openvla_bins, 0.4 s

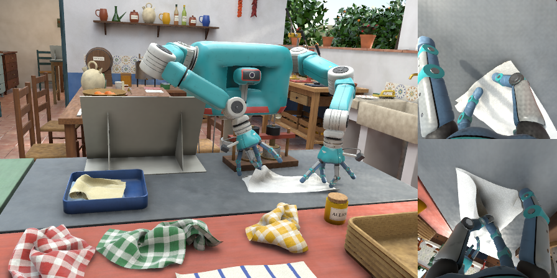R 168 93 1195, 40 91 7, 37 -24 90, 0, tips 0 -7 123, 74 0 122, 0 6 122, -74 0 122. L 400 145 1200, -3 96 27, 24 27 -93, 27, tips 0 20 123, 96 0 108, 0 -20 123, -96 0 108. Base. Camera 452, 4 -96 -26

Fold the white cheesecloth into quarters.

146 128 133 128 128 128 0 128 130 126 128 128 128 128 126 125 128 128 128 128 129 128 128 128 128 58 128 128 128 128 128 128 128 128 128 128 128 128 128 128 128
